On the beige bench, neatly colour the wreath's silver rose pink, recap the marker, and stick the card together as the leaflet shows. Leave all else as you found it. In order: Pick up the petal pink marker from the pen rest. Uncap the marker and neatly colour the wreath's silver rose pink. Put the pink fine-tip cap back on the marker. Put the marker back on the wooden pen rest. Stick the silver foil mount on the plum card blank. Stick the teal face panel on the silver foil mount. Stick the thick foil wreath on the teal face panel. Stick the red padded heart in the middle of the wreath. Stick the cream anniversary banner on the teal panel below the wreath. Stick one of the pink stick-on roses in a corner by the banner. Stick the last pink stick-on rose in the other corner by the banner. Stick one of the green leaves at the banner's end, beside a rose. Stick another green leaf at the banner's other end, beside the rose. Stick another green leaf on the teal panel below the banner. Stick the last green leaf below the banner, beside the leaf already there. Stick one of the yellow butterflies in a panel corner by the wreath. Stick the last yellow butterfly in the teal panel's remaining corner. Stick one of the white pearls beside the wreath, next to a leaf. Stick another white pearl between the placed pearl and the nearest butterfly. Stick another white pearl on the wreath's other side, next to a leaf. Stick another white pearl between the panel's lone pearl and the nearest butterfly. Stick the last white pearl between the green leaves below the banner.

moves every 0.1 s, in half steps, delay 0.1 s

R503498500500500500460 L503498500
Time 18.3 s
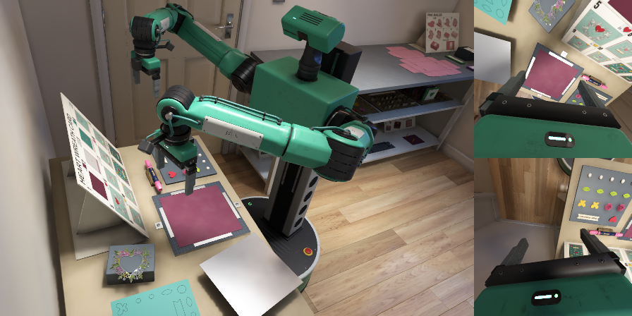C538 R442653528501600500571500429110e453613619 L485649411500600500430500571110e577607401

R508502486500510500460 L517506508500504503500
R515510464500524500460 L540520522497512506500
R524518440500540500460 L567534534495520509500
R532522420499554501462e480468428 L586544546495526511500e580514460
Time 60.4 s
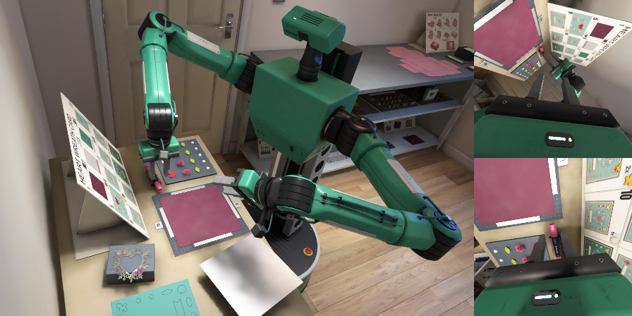C538 R467685453500600500412500453032e450601539 L514646407429547553437424484038e643643383

R500478503e501478496 L500476503e496480499
R500464503e500468497 L500464503e496468499
R500454503e500464497 L502456504e494462500
R500450503e500462497 L500450503e493458499
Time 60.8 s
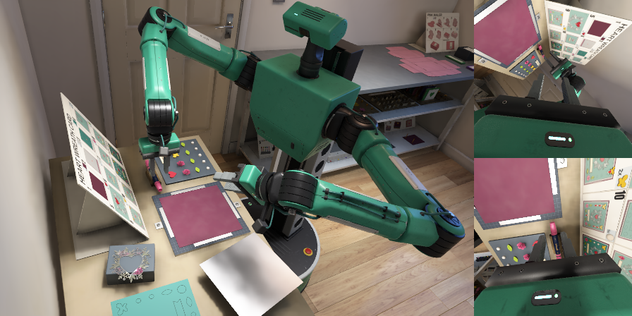C538 R467681453500600500412500453032e451596539 L514642407429547553438424484038e643639383

R500452503e499462499 L500452503e493458499
R500456503e500460497 L500456503e496460499
R500460503e500462497 L500458503e496462499
R500460503e498464496 L500458503e496462499
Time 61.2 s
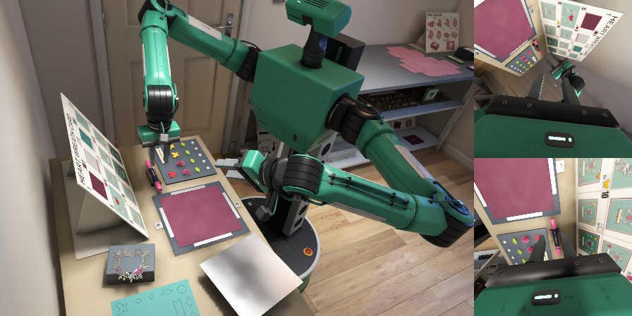C538 R467671453500600500412500453032e451586540 L514631407429547553438424484038e643630383

R500456503e498462496 L500456503e496460499
R500454503e500460497 L502454504e496458499
R500458503e500464494 L502458504e496460499
R501458501e500464494 L500458503e496460499
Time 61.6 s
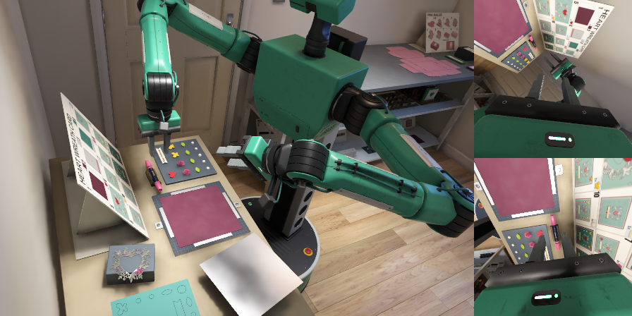C538 R467661453500600500412500453032e451577540 L514622407429547553438424484038e643620383

R501460501e500464494 L500460503e496462499
R500460503e500464497 L500458503e496462499
R500460503e500464497 L500460503e496462499
R502460504e498466496 L500460503e496464499
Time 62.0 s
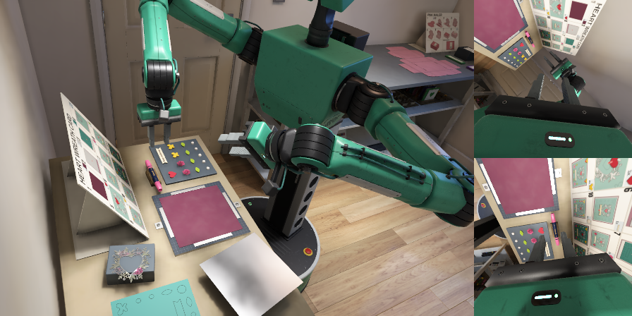C538 R467652453500600500412500453032e451568540 L514613407429547553438424484038e643611383

R500462503e498464496 L502462504e496462499
R500470503e498468493 L502470504e497464500
R500482503e498480493 L500482503e496478499
hold
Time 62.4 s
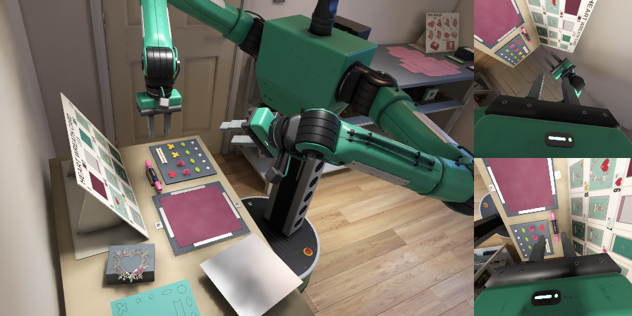C538 R467645453500600500412500453032e451560539 L514606407429547553437424484038e643603383

hold
hold
hold
hold
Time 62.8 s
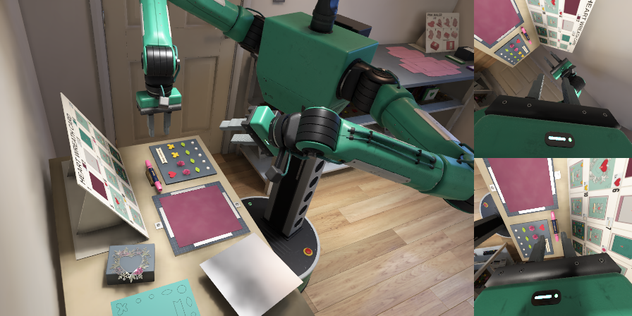C538 R467644452500600500412500453032e450559539 L514605407429547553437424484038e643602383

B500502500
B500510500
B501523500
B502536500
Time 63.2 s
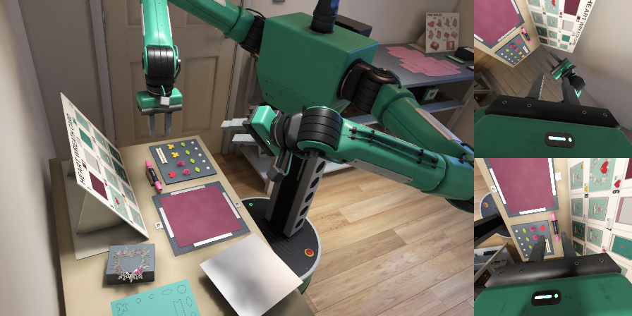C538 R469644451500600499412500453032e452559538 L515605406429547553437424484038e644602382

B502546500
B502554500
B503560499
B503561499
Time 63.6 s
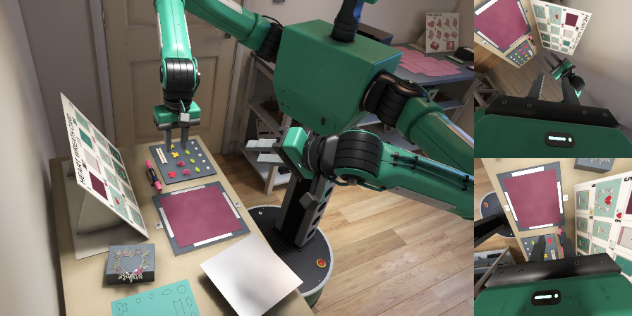C538 R484644434500600500412500453032e465559523 L531605389429547553437424484038e658602368

B503559500
B502554500
B502547500
B502537500
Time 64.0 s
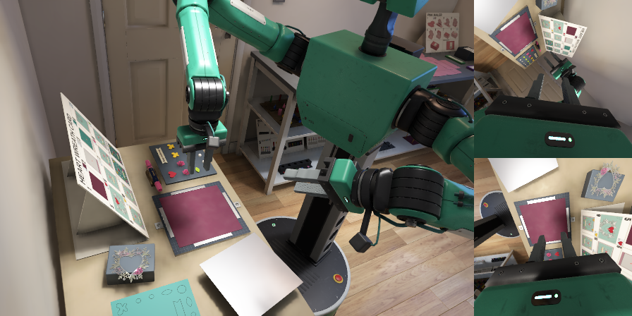C538 R501644415500600500411500453032e482559505 L548605370429547553438424484038e674602348

B501525500
B500511500
hold
hold
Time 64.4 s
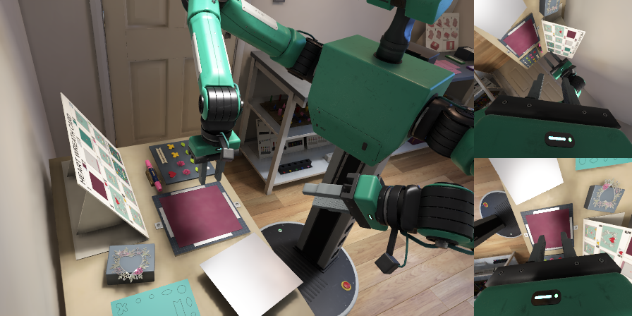C538 R507644409500600500411500454032e490559496 L554605364429547553438424484038e682602339

hold
hold
hold
hold
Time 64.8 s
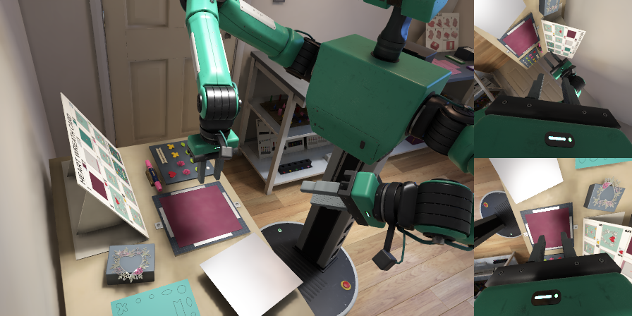C538 R507644409500600500411500453032e490559496 L553605364429547553437424484038e682602340

hold
hold
hold
R504510501493512493500
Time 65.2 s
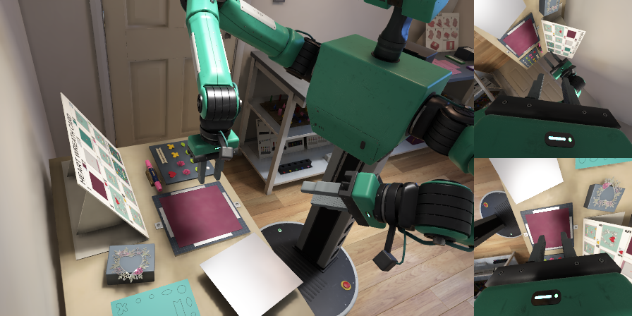C538 R506644410500600500411500454032e490559496 L553605364429547553437424484038e682602340

R507524498485524486500
R508536497480534478500
R511544497475540471500
R511546497475544465500
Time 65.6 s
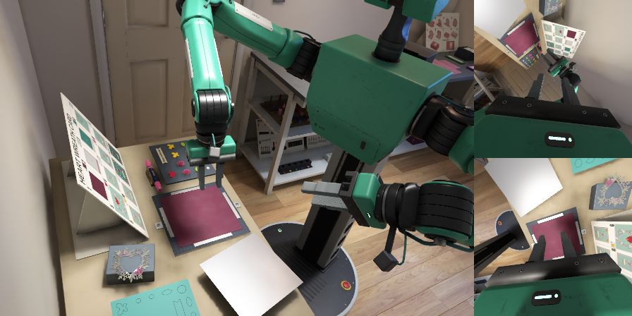C538 R508650408511599487404507472032e486563500 L553605364429547553438424484038e682602340

R513546495475544463500
R513546495479542461500e473562540
R513544495482542458500e476566537
R513544495483540454500e477576539
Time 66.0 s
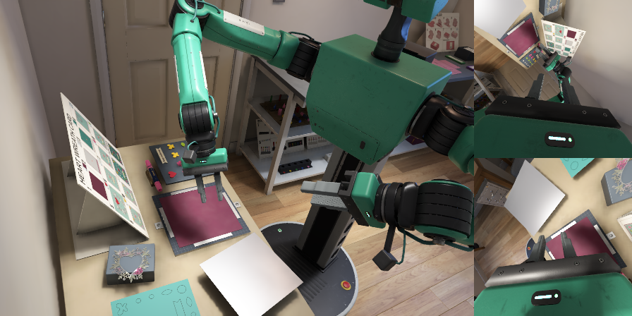C538 R511661407530588464406533501032e479576510 L553605364429547553437424484038e682602340

R511544497484538452500e480588539
R511544497487536449500
R511542497489534448500
R510542498490530447500
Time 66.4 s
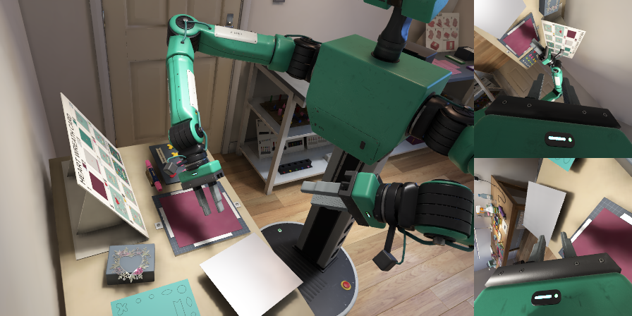C538 R514671405547569445428566521032e475594519 L553605364429547553437424484038e682602340

R513542498491528445500
R514540497494524445500
R514536494494520448500
R518536484495512468500
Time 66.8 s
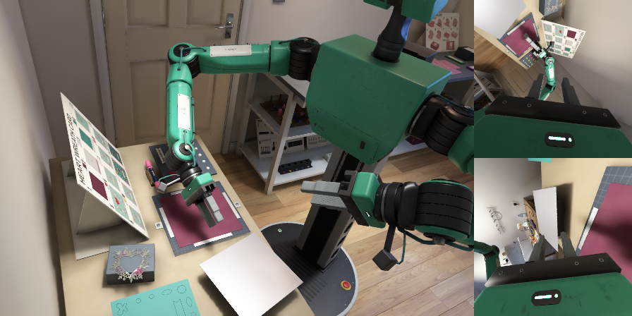C538 R516680404558544432466589529032e476619527 L553605364429547553437424484038e682602340

R523534478497504489500
R519520482
hold
hold
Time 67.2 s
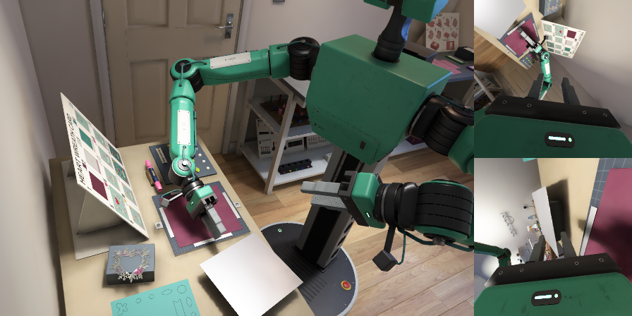C538 R519686400559537429476593528032e479632526 L553605364429547553437424484038e682602340

hold
hold
R511508491
R519516482500502500500
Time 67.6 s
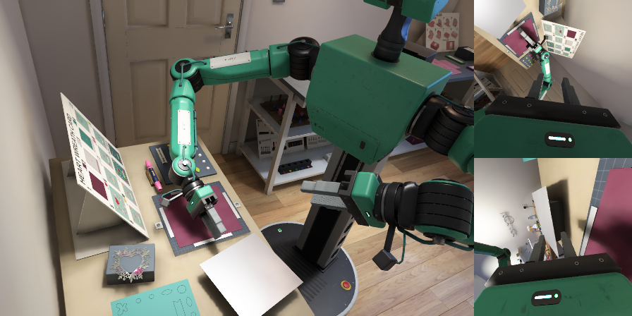C538 R519686400559537429476593528032e479632526 L553605364429547553437424484038e682602340

R523516478
R523512478
R522512480
R518510481
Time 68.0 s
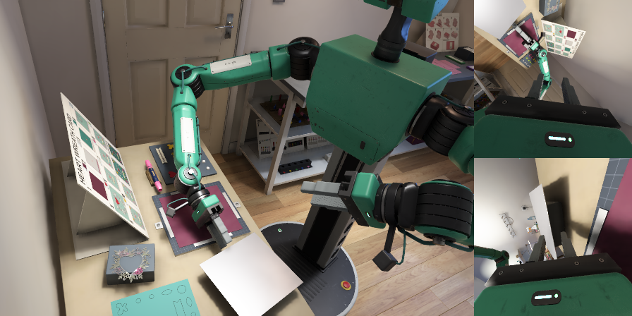C538 R524690395559537428476593529032e480635521 L553605364429547553437424484038e682602340

R511504488
hold
hold
hold
hold
